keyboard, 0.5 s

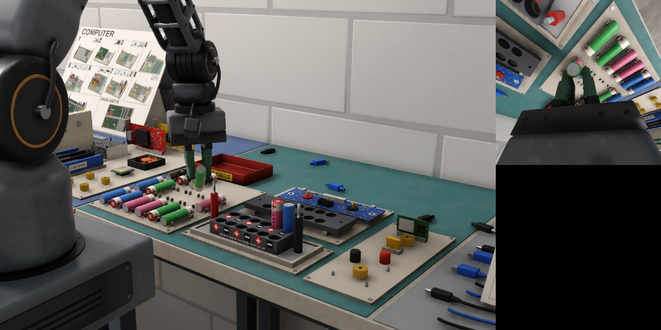R -89 327 1057, 3 100 -4, -98 2 -21, 16. Base. Camera 1213, 0 29 96, 100 1 0

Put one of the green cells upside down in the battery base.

> d93 r21 s91 k29 q7 l7 x16
